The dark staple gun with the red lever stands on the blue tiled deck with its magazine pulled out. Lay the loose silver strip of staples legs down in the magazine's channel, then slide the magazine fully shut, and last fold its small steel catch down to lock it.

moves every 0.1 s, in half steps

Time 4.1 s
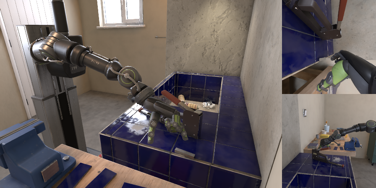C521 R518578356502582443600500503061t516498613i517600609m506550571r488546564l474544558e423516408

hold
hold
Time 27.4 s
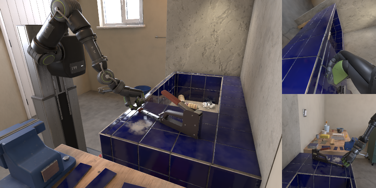C521 R494591431534587464576497565000t519543598i522557595m506550570r488546563l474544558e425483439

R512504487495500496500t500501499i500498499
R521500478498500496500t500502498i500497498m500500498r500500498l500500498
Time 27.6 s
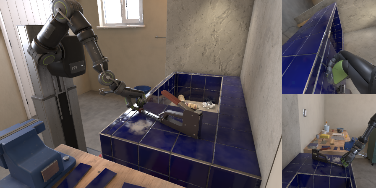C521 R496591429536586463576497565000t519543597i522557595m506550570r488546563l474544558e426484440

R529500472498500496500m500500497
R536498462495500496500r500500498l500500498
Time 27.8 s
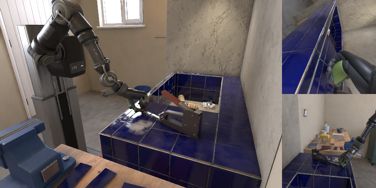C521 R499591426537585462576496565000t519543597i522556595m506550568r488546562l474544556e427486437

R539498459494500495500m500500498r500500498l500500498
R540498457493500492500m500500498r500500498
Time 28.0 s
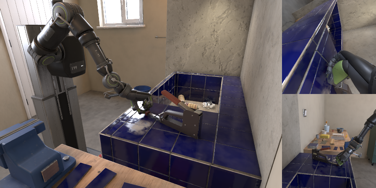C521 R504591421539583460576496565000t519543597i522556595m506550567r488546560l474544555e428488435

R541498459492500491500
R539498462493500492500
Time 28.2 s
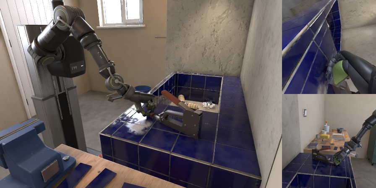C521 R509591416541581458575496566000t519543597i522556595m506550566r488546560l474544554e429491433

R532498467492500494500
R526496472492502494500
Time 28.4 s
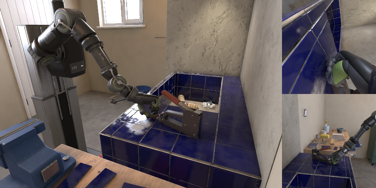C521 R512591412543579456575496566000t519543597i522556595m506550566r488546560l474544554e431493431

R520496480493500492500
R514498488
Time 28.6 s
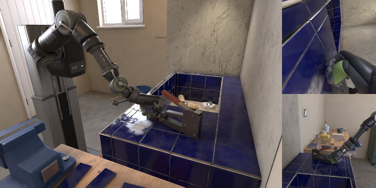C521 R514591410545577454575495566000t519543597i522556595m506550566r488546560l474544554e431495431

R508500493498500499500
R504498495
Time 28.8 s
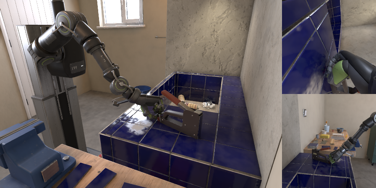C521 R515591409545577454575495566000t518543597i522556595m506550566r488546560l474544554e432496431

R500498500
hold
hold
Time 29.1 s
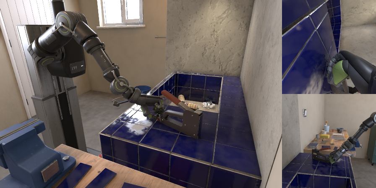C521 R515591409545577454575495566000t518543597i522556595m506550566r488546560l474544554e432496431

R496488509493500492500
R493478512485500486500
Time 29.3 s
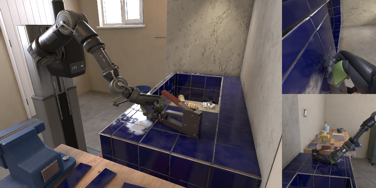C521 R515589410548573452575495566000t518543597i522556595m506550566r488546560l474544554e432495432

R496466505480500483500
R504462495477500480500
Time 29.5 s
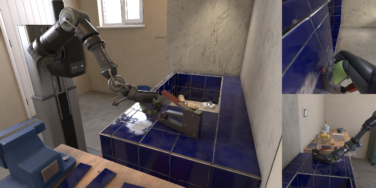C521 R515585410553566446575495566000t518543597i522556595m506550566r488546560l474544554e433493437

R512466487478502479500
R517476480480502480500e509508512
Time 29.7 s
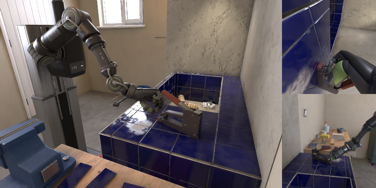C521 R517582408557557441575494566000t518543597i522556595m506550566r488546560l474544554e434493441

R519488482485500486500e506514492
R516498482490500493500e504514485
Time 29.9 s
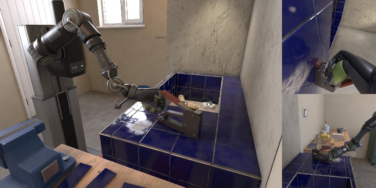C521 R519581405559552438574494567000t518543597i522556595m506550566r488546560l474544554e434494440

R510502490495500496500e504512488
R503506500
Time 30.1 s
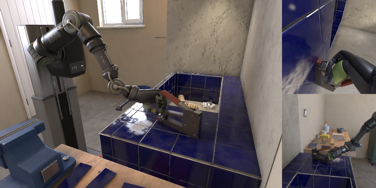C521 R520581404560550438574494567000t518543597i522556595m506550566r488546560l474544554e435496439

R495506506
R490506510
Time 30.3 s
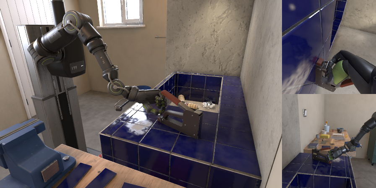C521 R519582405560550438574494567000t518543597i522556595m506550566r488546560l474544554e435496439

R489508512505500504500t501503499i501497499
R490510513508500509500t501503498m500500499r500501498l500501499
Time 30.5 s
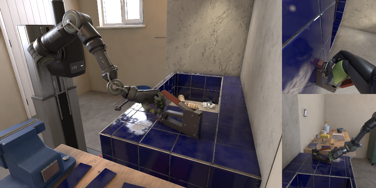C521 R518583406559552439574494566000t518543597i523556595m506550566r488546559l474544554e435496439

R490514513512500511500m500500498r500500498
R492516511513500512500i500497498m500500498r500500498l500500498
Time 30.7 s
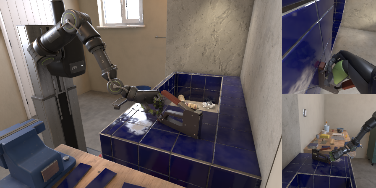C521 R517585407557558441575494566000t518543596i523556595m506550565r488547558l474545553e434495438

R494514508512500511500m500500498r500501498l500500498
R495512506510500510500
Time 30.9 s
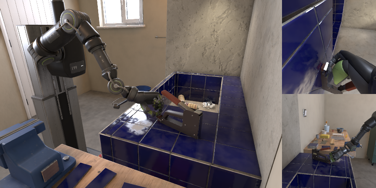C521 R516586408554562444575495566000t518543596i522556595m507550563r488547557l474545552e434495437

R498514503508500509500t501503499
R497516500508500506500t500502500i500498499r500500501l500500501
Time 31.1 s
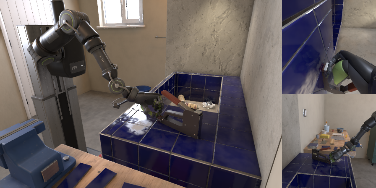C521 R516587408552566446575495566000t518543596i522556595m507550563r488548556l474545552e433495435

R497520500506500505500t501502500m500500501
R499522502504500505500
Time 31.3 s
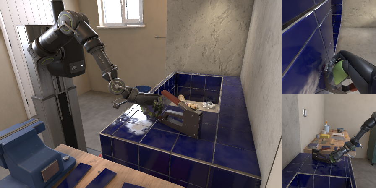C521 R516588408552567447575494566000t516544596i522556595m507550563r488548557l474545553e433496434

R502518501t502502499
Rt503503499i501497498
Rm500500499
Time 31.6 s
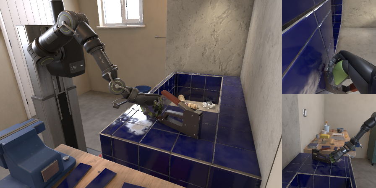C521 R516588408551568447575494566000t516543595i523556595m507550564r488548557l474545553e433496433

R500516500r500500499l500500499
R500514500
R499498502t503497501i499503501m500500501r500499501l500500501
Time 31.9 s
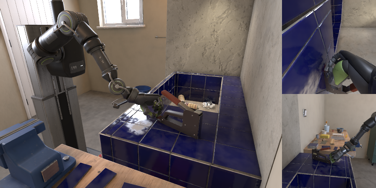C521 R516588408552568447575494566000t516544595i523556595m507550563r488548557l474545552e433496433

R496482505500500503500t502489501i498514503m500500505r500499504l500499503
R490464513504500505500t500481502i497521503r500498504
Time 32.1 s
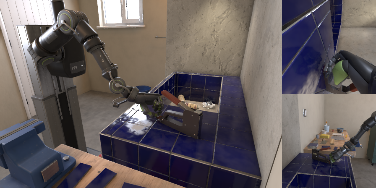C521 R516587409551569448575495566000t518540596i522560596m507550565r488547558l474544553e432494434

R479452524507500508500t501483502i497518502m500501505r500500505l500500504
R466448535512500511500t501488501i498510500m500500504
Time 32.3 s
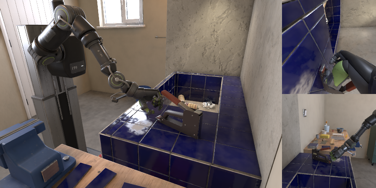C521 R514582411548571449575495566018t517528597i520575598m507550568r488546561l474544556e429489434

R460452543515500514500r500500502
R460460543516500515500r500500501l500500501
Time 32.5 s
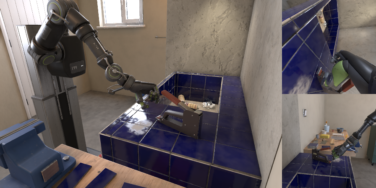C521 R509577415545576453576496565025t518523598i519578598m507550570r488546563l474544557e423483433

R461470541518500516500
R470478533513500512500
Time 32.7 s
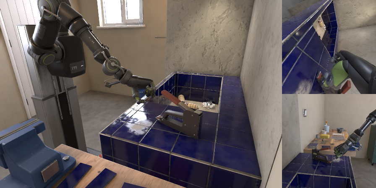C521 R505574420540582459576496565025t519522598i519578598m507550571r488546564l474544558e417480429

R482484521508500509500
hold
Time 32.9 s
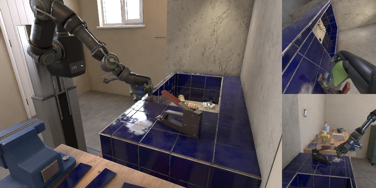C521 R502572422537584461576496565025t519522598i519578598m507550571r488546564l474544558e413479425

R499498504
hold
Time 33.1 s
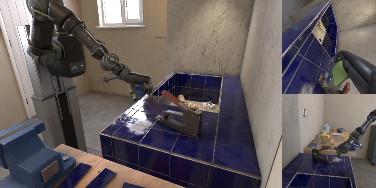C521 R502572423537585462576497565025t519522598i519578598m507550571r488546564l474544558e412480424

hold
R499498502
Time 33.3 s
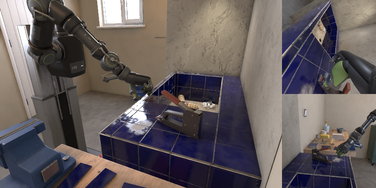C521 R502572423537585462576497565025t519522598i519578598m507550571r488546564l474544558e412480424

hold
hold
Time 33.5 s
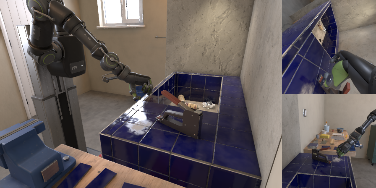C521 R502572423537585462576497565025t519522598i519578598m507550571r488546564l474544558e412480424

hold
hold
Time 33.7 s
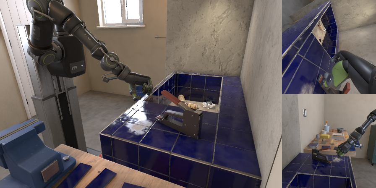C521 R502572423537585462576497565025t519522598i519578598m507550571r488546564l474544558e412480424

hold
hold
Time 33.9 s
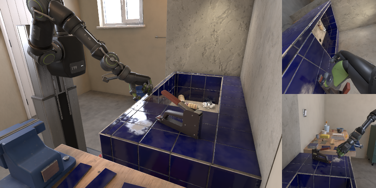C521 R502572423537585462576496565025t519522598i519578598m507550571r488546564l474544558e412480424

hold
hold
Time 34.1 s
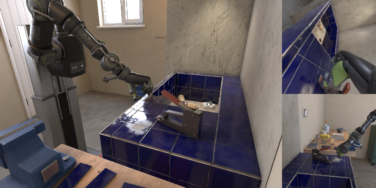C521 R502572423537585462576496565025t519522598i519578598m507550571r488546564l474544558e412480424

done
